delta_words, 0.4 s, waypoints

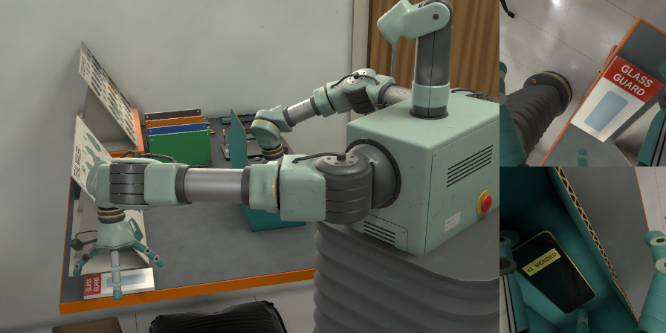R 72 870 1712, 19 98 4, 67 -10 -74, 142, tips 0 -99 135, 84 49 137, -87 50 135. L -320 849 1290, 3 98 -19, -94 9 33, 142, tips 0 109 127, 94 -55 129, -95 -55 129. Base. Camera 887, -1 40 91, 100 3 0

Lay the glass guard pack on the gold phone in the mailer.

R up 54 away 1t500501500i500500500m502499501 L left 2 down 25 near 2t500499500i501500500m500500500 B500500500
